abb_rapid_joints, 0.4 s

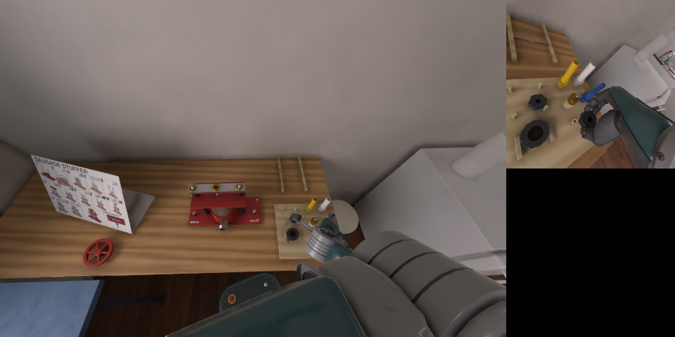R joints -43 37 -9 121 -18 -77 105, 213 -336 97, 0 0 -100, 39 -92 0, 28, tips 15 24 124, 25 66 126, 6 68 125, -10 41 57, -22 41 51. Torso joints 899. Base. Camera 117 -28 839, 53 -18 -83, -33 -94 0
MoveAbsJ [-42.6,37.1,-9.1,121.1,-17.9,-76.6,104.5], vmax, fine, tool0;
g_MoveTo 27.6;
Set_thumb [15.0,24.3,124.4];
Set_index [24.7,65.7,125.8];
Set_middle [5.8,68.1,124.9];
Set_ring [-9.6,40.9,56.8];
Set_little [-21.6,41.2,51.4];
Set_torso [899.4];
Set_base [0.0,0.0,0.0];

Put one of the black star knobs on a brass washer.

MoveAbsJ [-43.3,49.1,-14.8,125.0,-18.2,-63.1,93.6], vmax, fine, tool0;
g_MoveTo 12.8;
Set_thumb [18.9,55.2,113.4];
Set_index [21.7,48.7,119.8];
Set_middle [5.8,54.2,120.0];
Set_ring [-10.6,42.9,55.8];
Set_little [-21.4,41.8,50.7];
Set_base [-0.1,0.1,0.0];
